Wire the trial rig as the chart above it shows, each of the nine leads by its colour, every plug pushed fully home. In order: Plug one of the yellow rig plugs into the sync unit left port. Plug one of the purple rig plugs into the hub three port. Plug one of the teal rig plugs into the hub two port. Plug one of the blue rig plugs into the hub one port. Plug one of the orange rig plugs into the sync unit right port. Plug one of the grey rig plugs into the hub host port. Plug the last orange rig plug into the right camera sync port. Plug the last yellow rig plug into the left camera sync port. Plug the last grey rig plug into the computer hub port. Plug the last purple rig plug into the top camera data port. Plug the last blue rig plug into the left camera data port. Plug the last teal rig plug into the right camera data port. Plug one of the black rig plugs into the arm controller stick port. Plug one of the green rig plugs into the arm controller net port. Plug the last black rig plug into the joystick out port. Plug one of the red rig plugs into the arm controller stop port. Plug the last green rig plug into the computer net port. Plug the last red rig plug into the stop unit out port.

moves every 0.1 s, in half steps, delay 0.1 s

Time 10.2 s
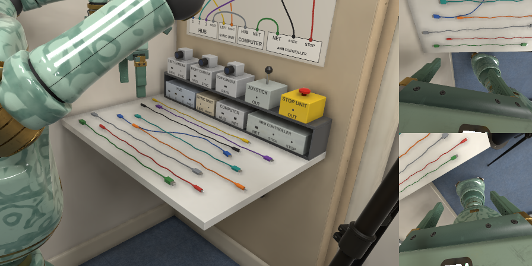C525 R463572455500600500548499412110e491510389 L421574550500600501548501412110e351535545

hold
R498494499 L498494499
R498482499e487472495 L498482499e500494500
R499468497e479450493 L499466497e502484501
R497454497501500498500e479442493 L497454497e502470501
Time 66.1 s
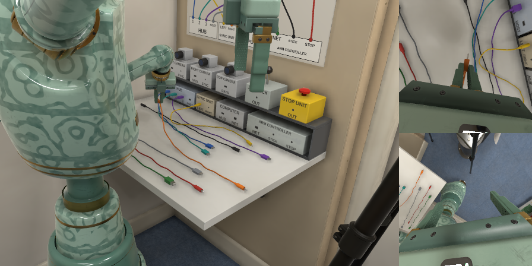C525 R521544388500600499510500401110e478497331 L469626582493592538599502514011e411598532

L555484517492536497500e521492550
L553488517493536495500e515486554
L553492519495536496500e512484551
L552498521497536497500e510482550
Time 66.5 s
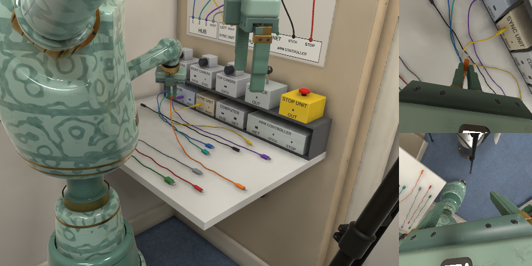C525 R521544388500600499510500401110e478497331 L481623586505594533599500486011e416596543

L550504520499536496500
L546510519502536494500
L545516518506534496500
L542524519508534494500
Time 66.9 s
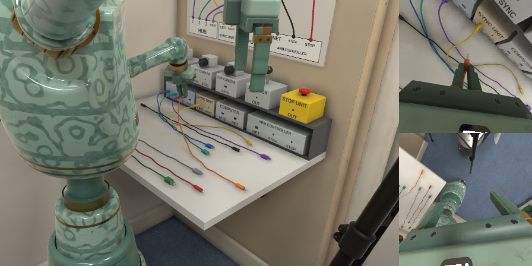C525 R521544388500600499510500401110e478497331 L492624591515594531592498460011e417591553

L539532520512534491500
L539540522514534490500
L539548527514532490500
L536554530513530492500
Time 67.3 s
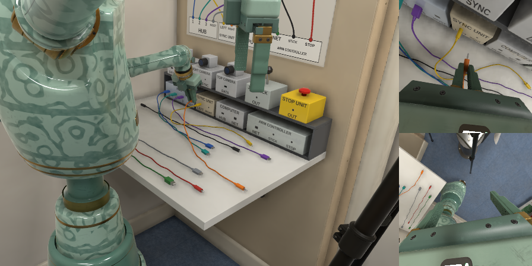C525 R521544388500600499510500401110e478497331 L501632595528590533578499438011e416588558

L530548528511522493500
L522538521506514494500
L516520514
L509508510503502499500
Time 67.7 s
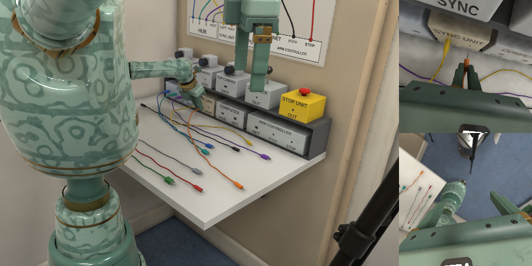C525 R521544388500600499510500401110e478497331 L507642601536587534568500427011e419587560

L504502506
hold
hold
hold
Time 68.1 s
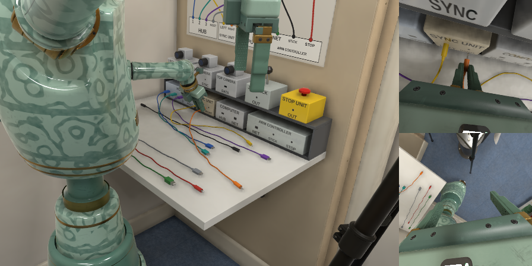C525 R521544388500600499510499401110e478497331 L509642602536586534568501427011e420587560

hold
L503500503
L506500508
L507500509
L507500509
L509498510
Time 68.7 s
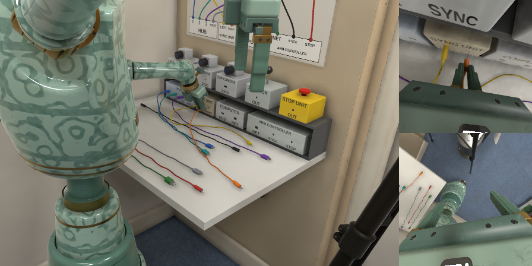C525 R521544388500600499510499401110e478497331 L510643604536587534568501427011e422587561

L511498510
L512498513
L514498515
L516498516
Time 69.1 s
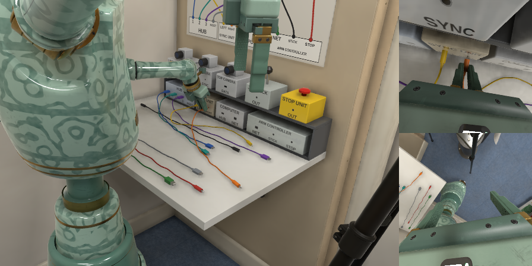C525 R521544388500600500510500401110e478497331 L512643605536587534568501426011e424587562

L517498519
L516498516
hold
hold
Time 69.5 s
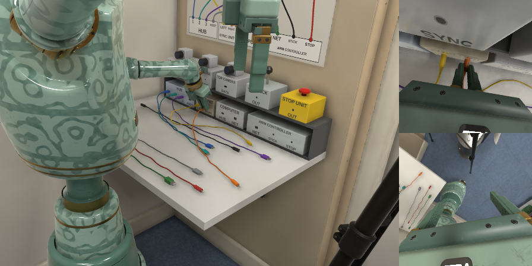C525 R520544388500600500511500401110e478497331 L513643606535588533568501426011e426586562

L504498506
L499498502503500497516
hold
L500498500
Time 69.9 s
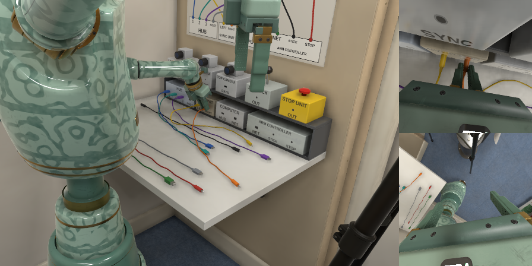C525 R521544388500600499510499401110e478497331 L513643607536587534568501426027e426587562

hold
hold
hold
L489476494501492498500
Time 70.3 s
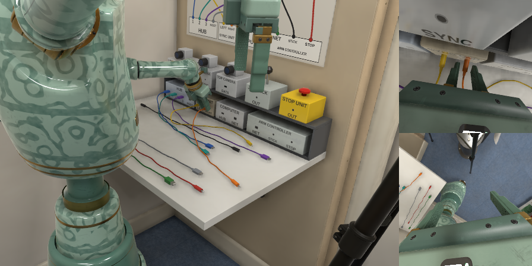C525 R521544388500600499510499401110e478497331 L513643606536587534568501426027e425587562

L475454487501484496500
L457448485504476495500
L443454488506468496503
L432466495508464496500
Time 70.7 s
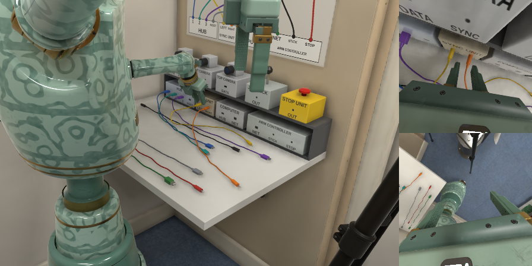C525 R521544388500600499510499401110e478497331 L504632603533584543579500439029e417589557

L424480499505462498500
L419490501504462499500e460512458
L414494503504462499500e462510459
L411496505502462501500e465510456
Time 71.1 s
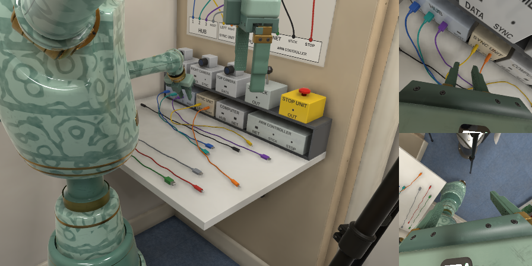C525 R521544388500600499510499401110e478497331 L487629603521582553593500464030e408592548

L407498505499462502503e467508456
L402500508497462503500
L400500507495464502500
L396500506495464502500
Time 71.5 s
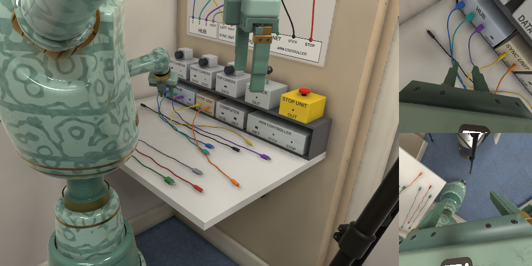C525 R521544388500600499510499401110e478497331 L466629605505584555600500490033e401593538

L394502505493462502500e471498462
L393504502494462500500e470494464
L389506501494462500500e469494461
L389508497494464500500e471492462
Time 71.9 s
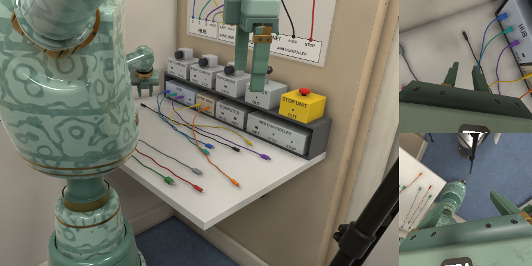C525 R521544388500600499510499401110e478497331 L446630605492586551599500515033e396592532

L390508493496466501500e469490461
L391512491497464501500e471488462
L393518490500464500500e473486463
L395526490500466500500
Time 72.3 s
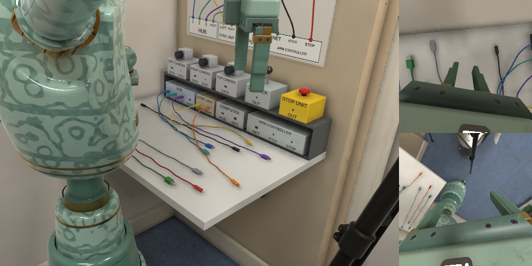C525 R521544388500600499510500401110e478497331 L422632604480588544591500541033e389590523

L397534491500466500500
L409546493502466501500
L425556497504468501500
L451552500504476501500e503502499
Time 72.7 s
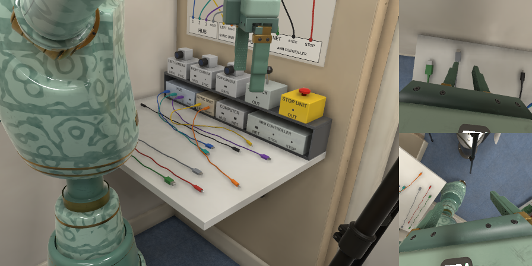C525 R521544388500600500510500401110e478497331 L399643602468587537576500565033e386588516

L474542501502486501500
L490524503
hold
L502500501500500500500
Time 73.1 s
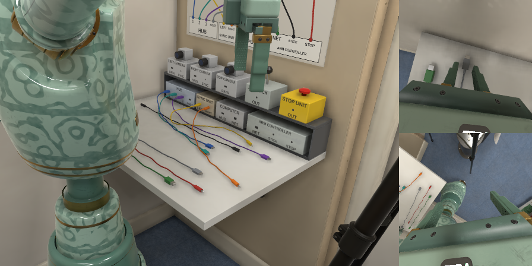C525 R521544388500600499510500401110e478497331 L395649602465587536571499570033e386588517

hold
hold
L499508502
L499518504
L497518503
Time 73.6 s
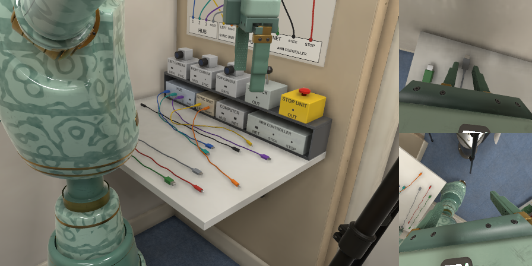C525 R521544388500600499510500401110e478497331 L395651603465587536571500570033e387589517

L497512501
L497508501
L500506500
L500504500
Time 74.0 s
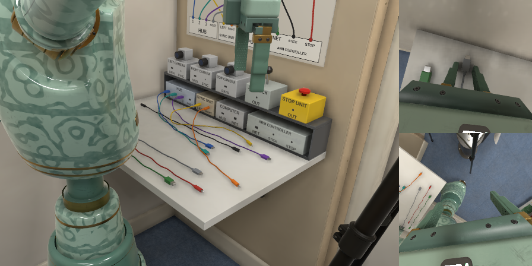C525 R521544388500600499510500401110e478497331 L395653603465587536571500570033e387589518

hold
L500502500500500500467
hold
hold
hold
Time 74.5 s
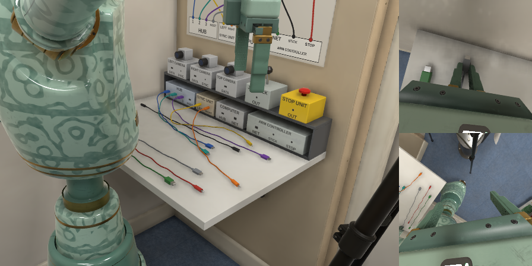C525 R521544388500600500510500401110e478497331 L395653603465587536571500570016e387589518

hold
hold
L506478500500506500500
L515452499500514500500
L534438499497524501500
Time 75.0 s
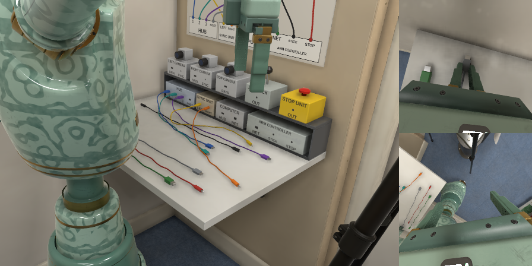C525 R521544388500600499510499401110e478497331 L396650603466587537574500567016e385588517

L558438499497532501500e485488505
L576450501496534501500e492492516
L586464503496536499500e502500524
L592474503496536499500e509506529
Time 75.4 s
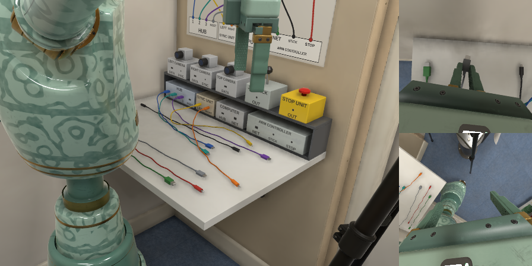C525 R521544388500600499510499401110e478497331 L410637603475587542588501548016e384587519

L594478504494536498500
L594480506494536498500
L594482506494536498500
L593484507494534498500
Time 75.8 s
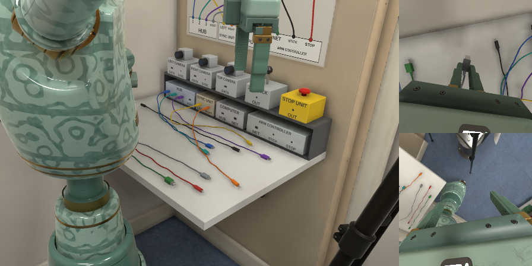C525 R521544388500600499510499401110e478497331 L430633604488589544597502522016e388589528

L590484509494534498500e526502554
L586486509494536498500
L583488510494536498500
L580490514494536498500
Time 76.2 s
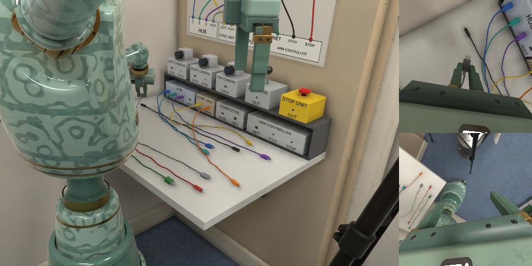C525 R521544388500600499510500401110e478497331 L450629606501591542600501495016e394589539

L576494514496536499500
L571498516499536497500
L565500521501536496500
L560506523503536497500
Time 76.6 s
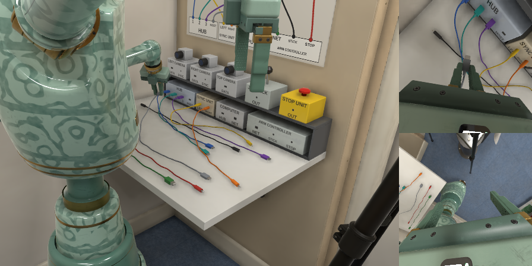C525 R521544388500600499510500401110e478497331 L466629609513592538595500468016e400587550

L553512525503534497500
L549518530506534496500
L546526533508536494500
L542536538509534493500
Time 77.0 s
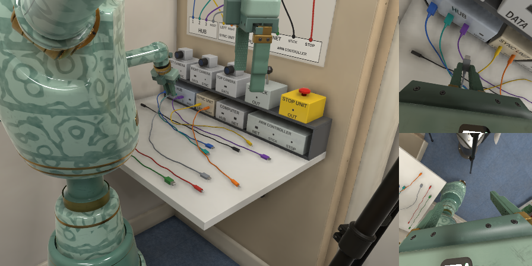C525 R521544388500600499510500401110e478497331 L477631615523591536585500447016e403585556

L539542539507530492500
L531538532506524496500
L523530525505516498500
L515518518
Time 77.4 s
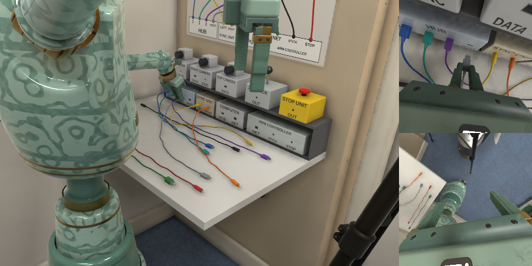C525 R521544388500600499510500401110e478497331 L486641623535588534569500428016e410583562

L509506512
L503502503501500498500
hold
hold
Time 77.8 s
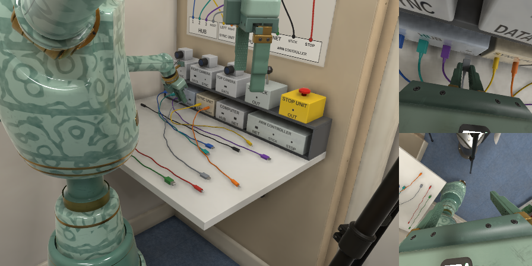C525 R521544388500600499510499401110e478497331 L488642625536587534568500427016e411583563

hold
L504498506
L509498512
L511500512
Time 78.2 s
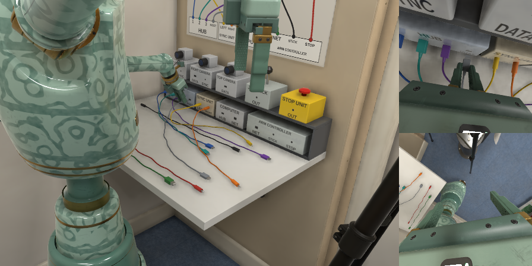C525 R521544388500600499510499401110e478497331 L489642626536587534568500427016e413583564

L509500510
L510498508
L509498510
L512498513
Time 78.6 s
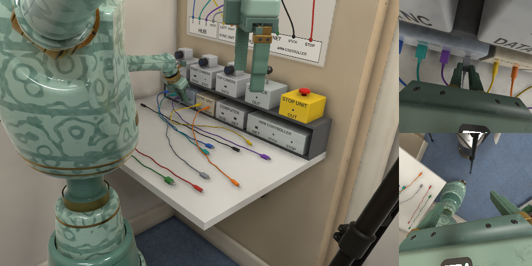C525 R521544388500600500511500401110e478497331 L491643628536587533568500427016e415583565

L514498515
L516498516
L516498516
hold
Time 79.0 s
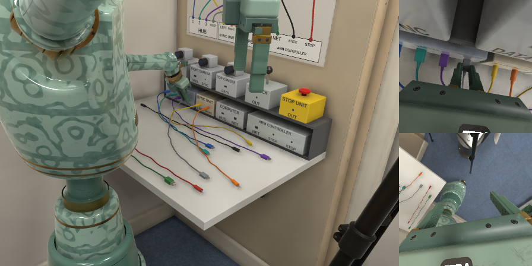C525 R521544388500600500511500401110e478497331 L492642629535588532568500426016e417582566

hold
hold
hold
L504498508
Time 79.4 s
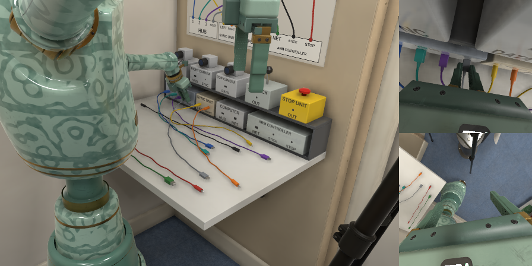C525 R521544388500600500511500401110e478497331 L492642629535588532568500426016e417582566

L499498502503500497516
L498498499
hold
hold
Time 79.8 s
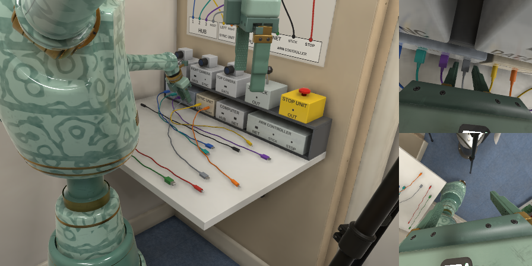C525 R521544388500600499510499401110e478497331 L492642629536587533568500426032e416582566

hold
hold
hold
hold
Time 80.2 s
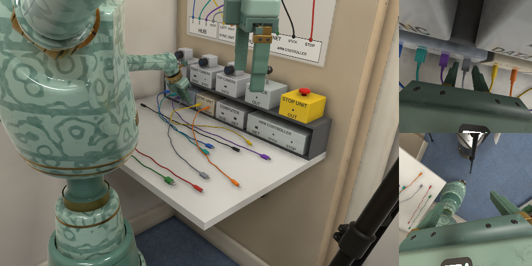C525 R521544388500600499510499401110e478497331 L492642629536587534568500426032e416582565

hold
hold
L493476489500508500500
L490454473500516500500
L492448451500526500500
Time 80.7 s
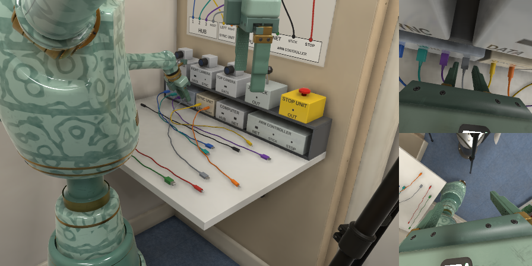C525 R521544388500600499510499401110e478497331 L491637626538587532563500423032e411581566

L499454432500534500500
L508470418501538498500
L516482408499538497497
L519492399499538497500
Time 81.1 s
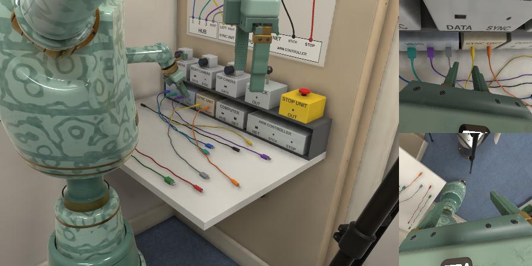C525 R521544388500600499510499401110e478497331 L492630609546586521541500409029e402578564

L520500395499538496500
L524504392499538496500e488510481
L526508390499536497500e496514482
L527510389499534497500e502514484
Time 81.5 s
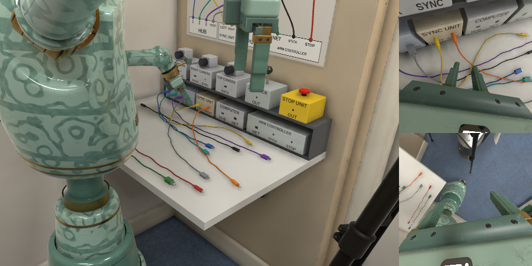C525 R521544388500600499510499401110e478497331 L497631586552585507514500401029e399580561

L526510390501534498500e503514486
L526510390501534496500e509516486
L526510390499532497500e514518486
L528508391499532497500e522520486
